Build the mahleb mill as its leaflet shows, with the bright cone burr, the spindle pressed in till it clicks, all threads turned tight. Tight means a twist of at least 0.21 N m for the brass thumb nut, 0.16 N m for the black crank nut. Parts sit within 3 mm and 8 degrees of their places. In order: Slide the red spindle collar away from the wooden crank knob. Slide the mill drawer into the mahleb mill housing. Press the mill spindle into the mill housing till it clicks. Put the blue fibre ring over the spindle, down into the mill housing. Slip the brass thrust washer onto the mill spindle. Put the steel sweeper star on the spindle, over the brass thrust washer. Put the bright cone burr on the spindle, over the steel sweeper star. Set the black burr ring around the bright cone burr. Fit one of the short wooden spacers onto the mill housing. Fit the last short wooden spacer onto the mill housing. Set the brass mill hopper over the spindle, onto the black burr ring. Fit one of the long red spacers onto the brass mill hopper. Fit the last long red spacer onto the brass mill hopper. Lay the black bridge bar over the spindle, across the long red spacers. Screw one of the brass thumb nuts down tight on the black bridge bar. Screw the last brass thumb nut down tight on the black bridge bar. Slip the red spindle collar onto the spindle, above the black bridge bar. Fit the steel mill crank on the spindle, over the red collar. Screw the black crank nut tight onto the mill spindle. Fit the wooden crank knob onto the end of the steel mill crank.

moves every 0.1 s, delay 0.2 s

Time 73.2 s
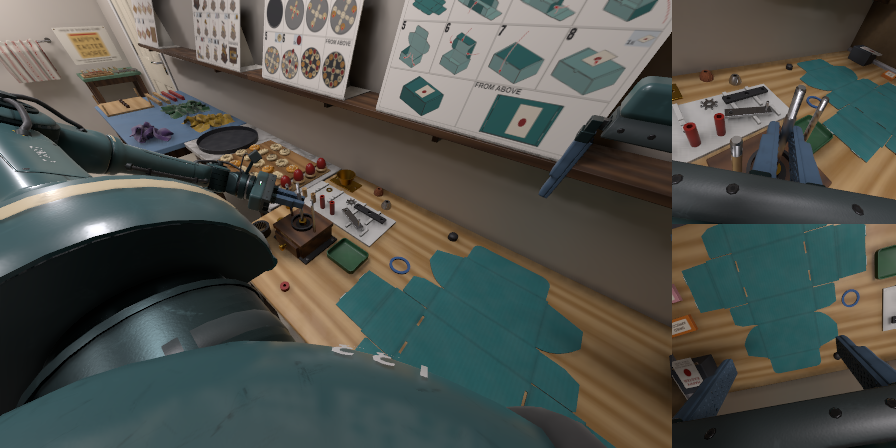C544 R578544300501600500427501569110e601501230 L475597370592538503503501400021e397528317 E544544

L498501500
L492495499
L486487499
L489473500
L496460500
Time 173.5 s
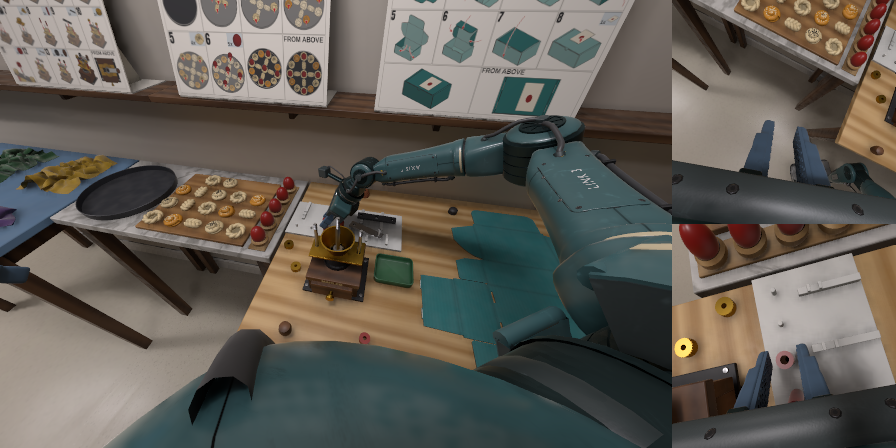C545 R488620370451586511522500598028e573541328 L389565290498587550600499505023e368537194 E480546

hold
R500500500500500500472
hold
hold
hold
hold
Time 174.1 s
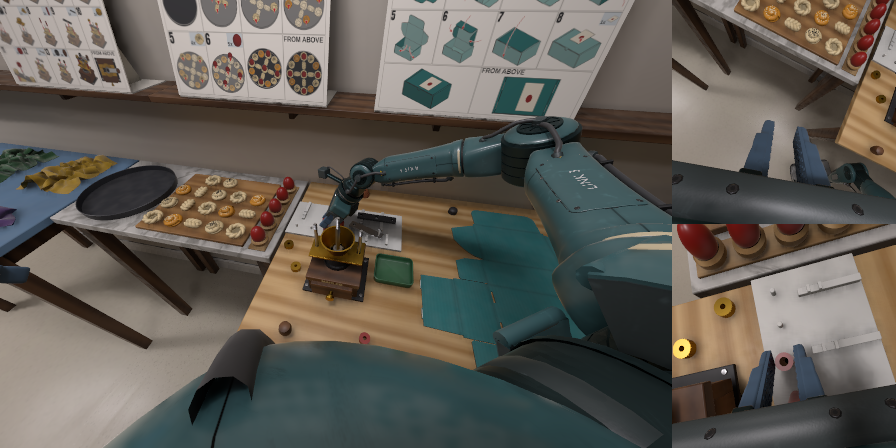C545 R488620370451586511522500598018e573541328 L389565290498587550600499505023e368537194 E480546

hold
R500490500
R500479499
R500469495
R501464487
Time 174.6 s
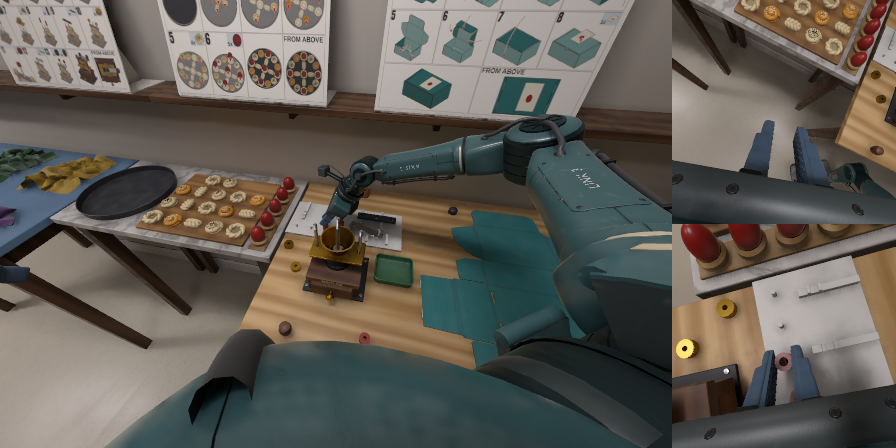C545 R488616370451586511522500597017e574539328 L389565290498587550600499505023e368537194 E480546

R501458480e515474493
R502456475500499500500e516472491
R502455472
R502455471
R502455471
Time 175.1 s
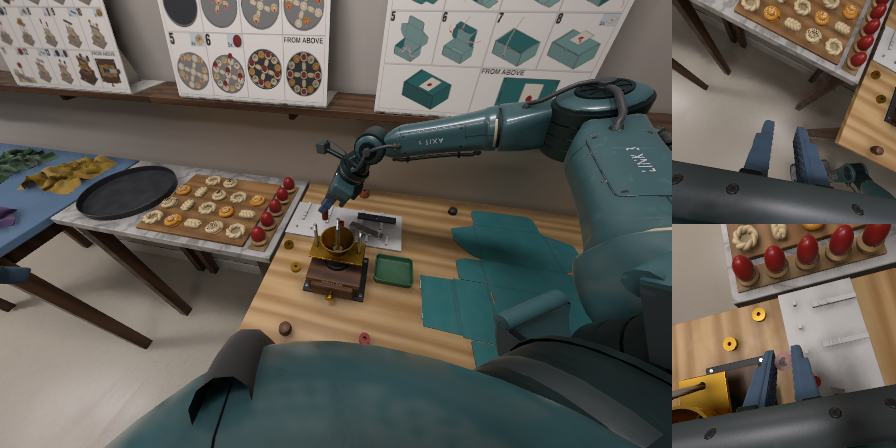C545 R489594359451586512522499598017e582527324 L389565290498587550600499505023e368536194 E480546

R503458468499499500500
R503467462
R503477458e513486488
R502486464500499499500e509488491
R502492474e505493494
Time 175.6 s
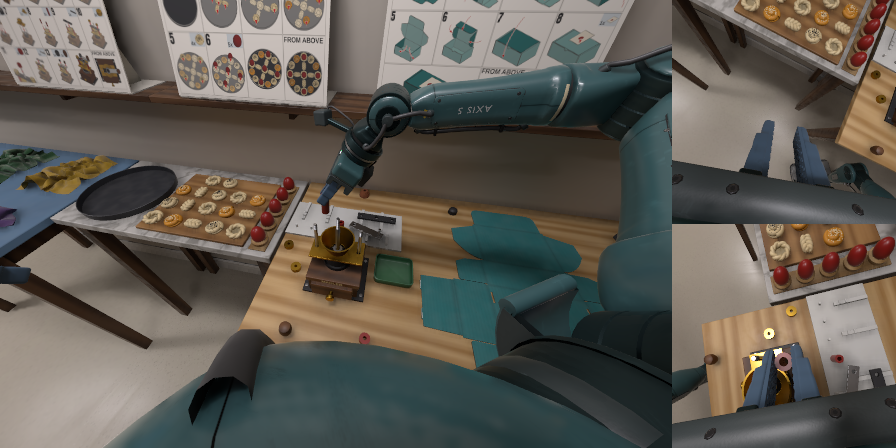C545 R491575340451586511521500598017e590518317 L389565290498587550600499505023e368536194 E480546

R501497487
hold
hold
hold
R490502501
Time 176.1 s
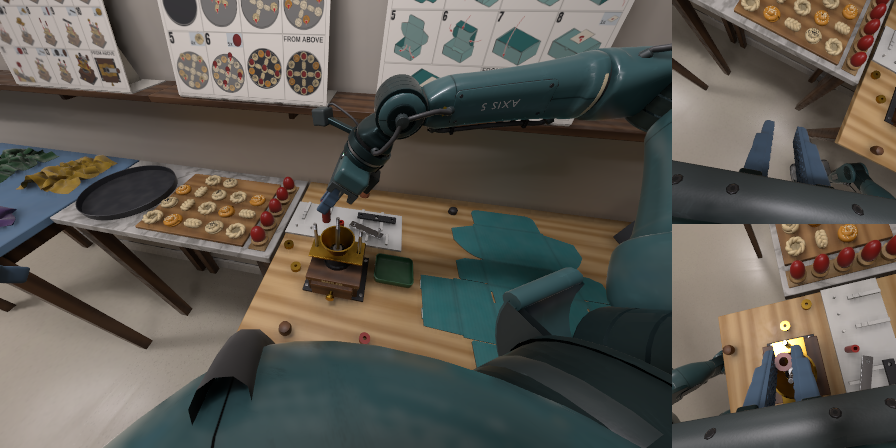C545 R491573333451587511520499598017e592516316 L389565290498587550600499505023e368537194 E480546

R482505503
R484508503
R491509502
R497510501500500501500
R499511500
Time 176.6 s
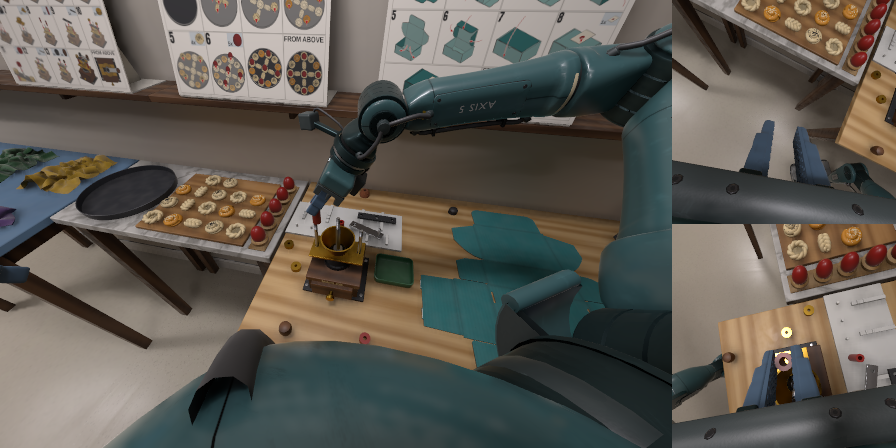C545 R485575334452587511520499598017e586515319 L390565290498587550600499505023e368537194 E480546

R500507500
hold
R500500500
hold
R500502500
R500510500
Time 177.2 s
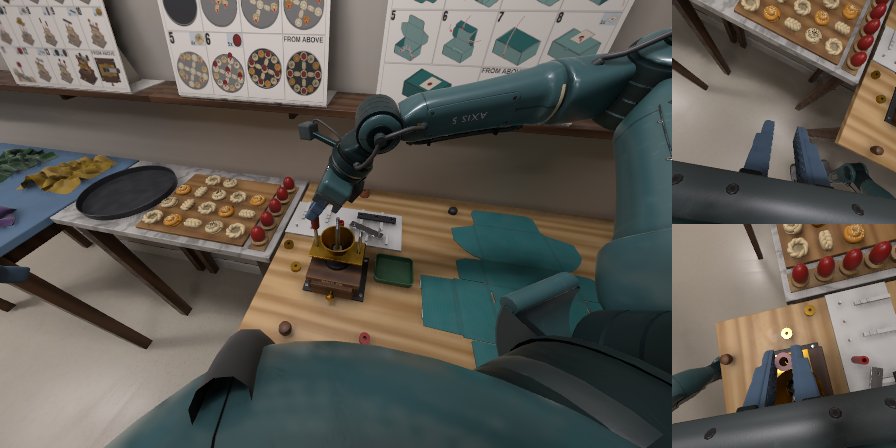C545 R485578335451586510520500598017e585517320 L390565290498587550600499505023e368537194 E480546

R500520499
R500527499e494508505
R500528500e495507505
R500523500
R500516500
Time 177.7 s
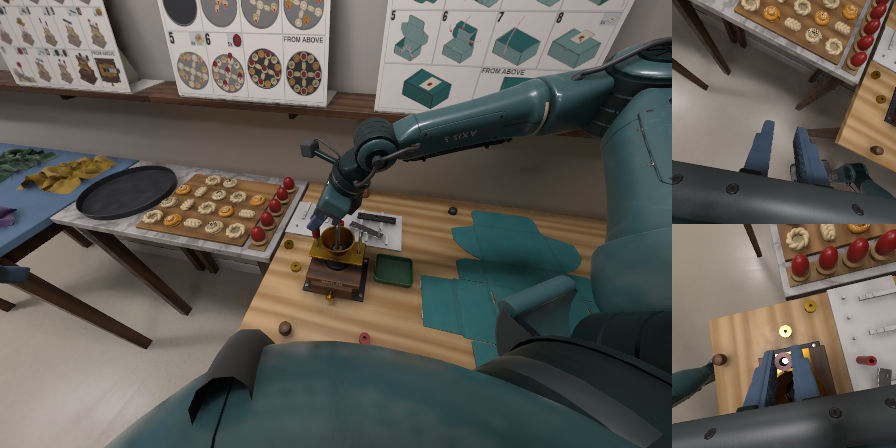C545 R485589334451586510520500598017e584520322 L389565290498587550600499505023e368536194 E480546

R500508500
hold
hold
hold
R500500500500500500510
R500499499500500500507
